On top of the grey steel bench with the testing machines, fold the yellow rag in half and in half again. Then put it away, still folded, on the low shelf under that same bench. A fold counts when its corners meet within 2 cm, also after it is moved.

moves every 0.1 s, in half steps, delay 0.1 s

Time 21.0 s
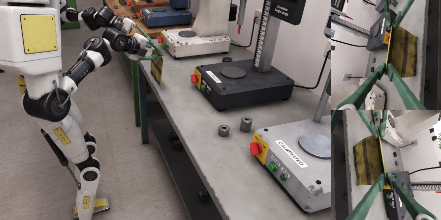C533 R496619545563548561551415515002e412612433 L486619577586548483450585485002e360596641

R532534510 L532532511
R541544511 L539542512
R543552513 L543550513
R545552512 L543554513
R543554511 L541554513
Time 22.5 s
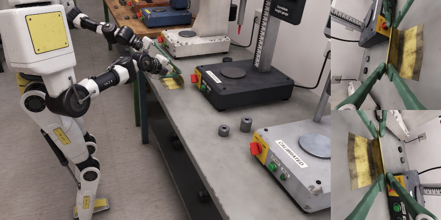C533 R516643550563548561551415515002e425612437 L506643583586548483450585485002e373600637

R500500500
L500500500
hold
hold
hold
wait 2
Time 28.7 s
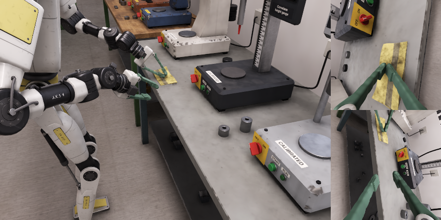C533 R487638497560552561555418516041e405586381 L499658579574567489433571480000e374601633

R498498480501502496500 L446506578e444464560
R496496480501500496500 L446506580e448460559
R496496480 L446506578e450456556
R498496480501500498500 L446506578501498502500e451452554
R499498482 L449506575
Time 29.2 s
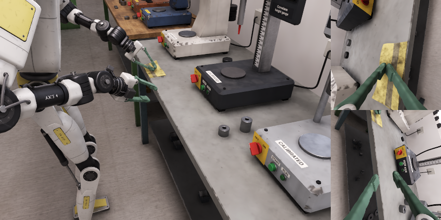C533 R486637492562550561552416516041e403582377 L485658599574567490433571479000e360590649

R497498482501500498500 L453506570
R498498486 L463506552
R498498492499500498500 L476506534
L488506516
R502500499
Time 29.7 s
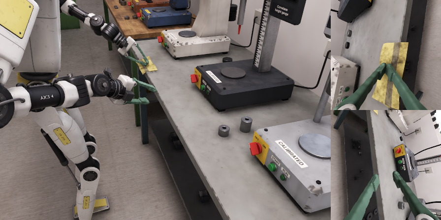C533 R485637488563548561551415515041e403579374 L476658613574567490433571479000e353582656

hold
hold
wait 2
L499490502500500500500
L498476501502500499500
L494470495507498496500
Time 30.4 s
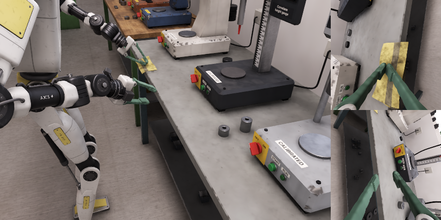C533 R486637488563549561551415515041e403579375 L475657613574567490433571479000e353581657

L486474487512494492513
L472480477518492489500
L465484473523490485520
L461488467524486483500
L460492464521482479520
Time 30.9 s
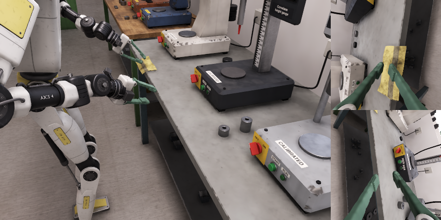C533 R486637488563548561551415515041e403579374 L469651608580560504441579487020e343589645

L465498458518480476500
L470502454514480471529
L480510454512482469500
L489520455510486468500
L497518470506492477500
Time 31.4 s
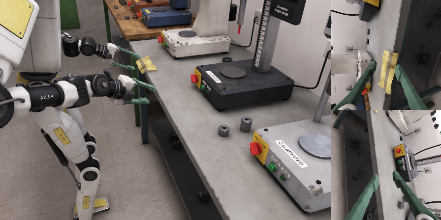C533 R486637488563548561551415515041e403579375 L462652596589538525464593490057e335602616

L499508488504498491500
hold
hold
L504520501502500487500
L509536502507500473500
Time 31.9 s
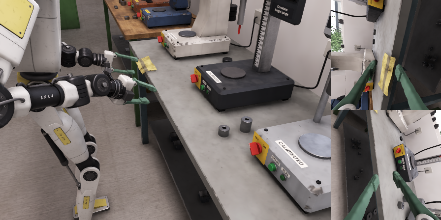C533 R486637488563548561551415515041e403579374 L462653594592529527472596492057e336603612

L518534503507500475500
L529522506504500484500
L539512512502500491500
L539508514501500498492
L532504510
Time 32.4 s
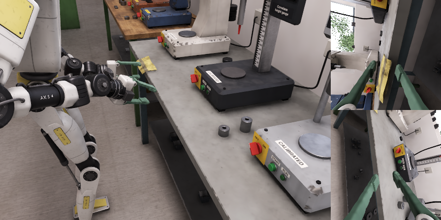C533 R486637488563548561551415515041e403579375 L469660596595512528489599497056e345608606

L518502505500500500500
L507500502
hold
L500500500500500500485
hold
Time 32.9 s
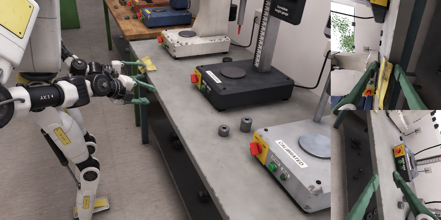C533 R486637488563548561551415515041e403579375 L472661597595511528489599497046e347608606

hold
hold
L500500500500500500485
L502500499
hold
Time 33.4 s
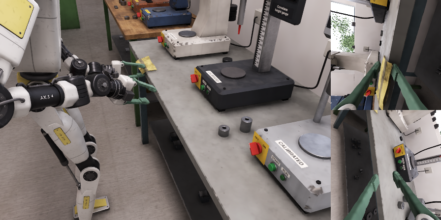C533 R486637488563548561551415515041e403579375 L472661597595511528489599497020e347608606

hold
L501500502500500500482
hold
hold
hold
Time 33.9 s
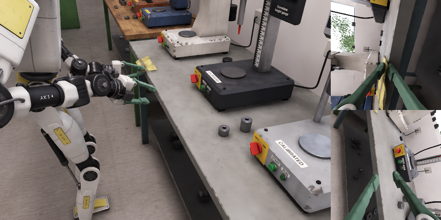C533 R486637488563548561551415515041e403579375 L473661597595511528489599497003e347608606

hold
hold
L500498500
hold
hold
hold
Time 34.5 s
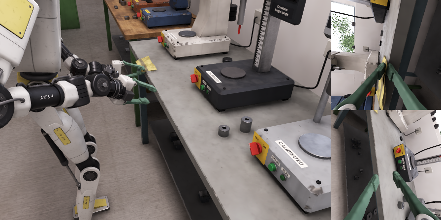C533 R486637488563548561551415515041e403579375 L473660597595511528489599497002e347608606

hold
L499492502475498493500
L498484507452494485500e487496504
L498480509445494483500
L498480509447494482500
L499480511447494482500
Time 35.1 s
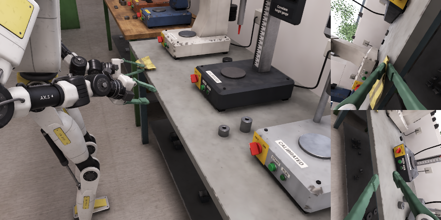C533 R486637488563548561551415515041e403579374 L472656599595511528502592460002e343607606

L497482511444494481500
L496484516445492483500
L494486516445494483500
L495486518445494483500
L495488520445494483500
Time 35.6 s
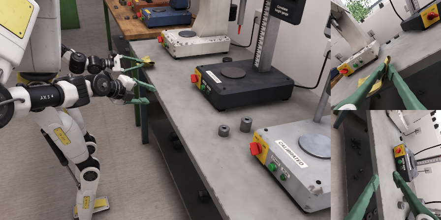C533 R486637488563548561551415515041e403579374 L471652603595510529518558421002e338606605

L495488520445494483500
L495488520445494483500
L495488520445494483500e486494502
L495488520444494481500e488494501
L494494523443494481500e485494498
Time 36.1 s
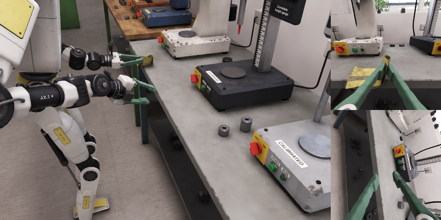C533 R486637488563548561551415515041e403579374 L470649608595509530529507405002e334604605

L493498525443494483500e484494496
L493500525446494484500e485494498
L493500527446494484500
L493502527444494485500
L494500529443494483500
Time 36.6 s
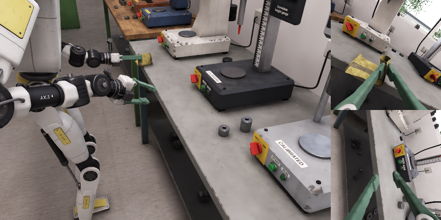C533 R486637488563548561551415515041e403579375 L468649615595510530531454417002e330603604

L493502527446492484500
L493504527446492484500
L494508529446492484500
L492512529444494485500
L490516532444492485500
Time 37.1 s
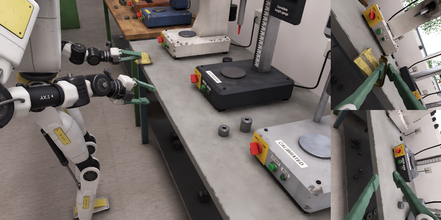C533 R486637488563548561551415515041e403579375 L466650623594512531526415454002e327602602

L491518534444492485500e496498501
L491520534445492489500
L492522531449492490500
L495520524461494495500
L497514518475496499510
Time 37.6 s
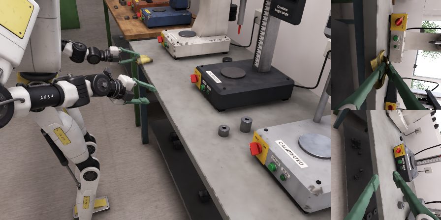C533 R486637488563548561551415515041e403579374 L464656631594517531518402500002e327602602

L496504509486498502500
L497498503495498504516
L493496498
L488496495499500504520
L475498493
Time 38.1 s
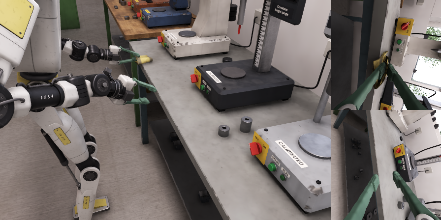C533 R486637488563548561551415515041e403579374 L462656632593521531520402507010e324600602

L464498490499502504516
L457498487499502504500
L457498487499502502500
L473500491
hold
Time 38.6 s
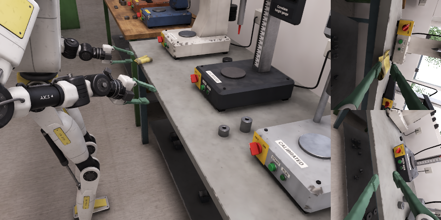C533 R486637488563548561551415515041e403579374 L452655629592524529523403507026e316595602

L500500500500500500500
hold
L504496499499500502486
L519474486496502514500e499496517
L538456474494504523474e505498524
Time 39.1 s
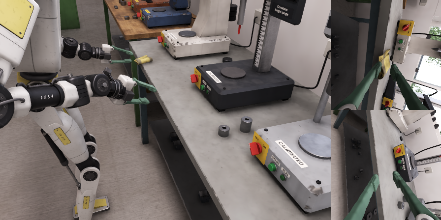C533 R486637488563548561551415515041e403579374 L454653628591529528527404509020e316595603

L559466475493504525500e530516516
L576488480493502521500e556534507
L573506485495500518500e569540501
L566510489498500513500
L541520492498500507500
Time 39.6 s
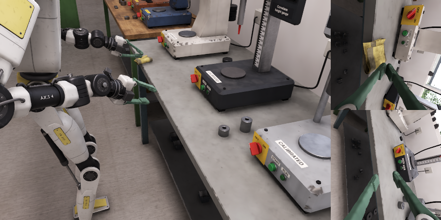C533 R486637488563549561551415515041e403579374 L472650623585546525544411513000e329603604

L524524495499500502500
L512526497
L508520500
L503512503500498500500
L500506506500496500500
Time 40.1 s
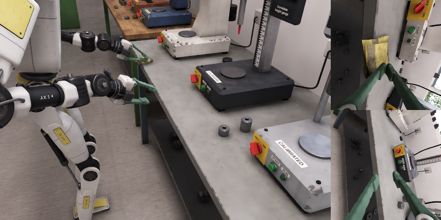C533 R486637488563548561551415515041e403579374 L476656623584547526545412513000e334605603

L496502507500494500500
L493500510500492500500
L495500510500494500500
L496498507500494500500
L497486505
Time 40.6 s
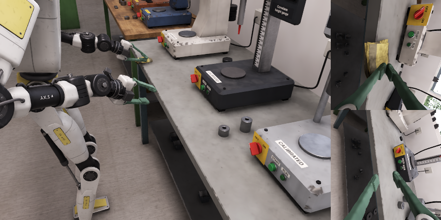C533 R486637488563548561551415515041e403579374 L474656625583547530544412516000e334605600

L496476501
L488472501501500498500
L475472501501502496516
L451480502503504489500
L430490503506504484533e429460514
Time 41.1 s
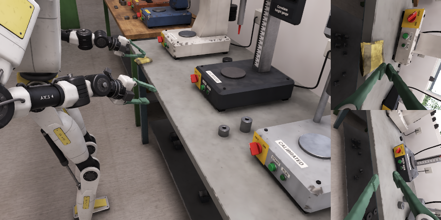C533 R486637488563548561551415515041e403579374 L469649625585544530541410515004e327602601

L426500503507504481500
L433510507507506479540
L447528511506506477528
L460538514507506479500
L479528508504504486500
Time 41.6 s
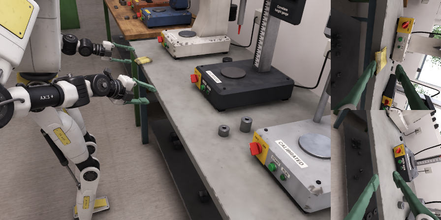C533 R486637488563548561551415515041e403579374 L452654627593525528524403507058e315594603

L492510502
hold
hold
L512520499504500491503
L525538501506500484500
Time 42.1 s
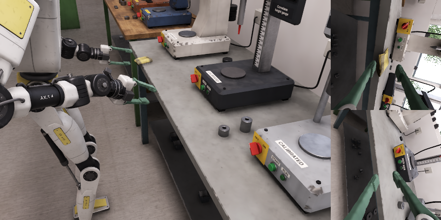C533 R486637488563548561551415515041e403579374 L452656628594520527519402506058e317596602

L540530507504500486500
L547512511502500493493
L539504512
L525502507500500500477
L513500502
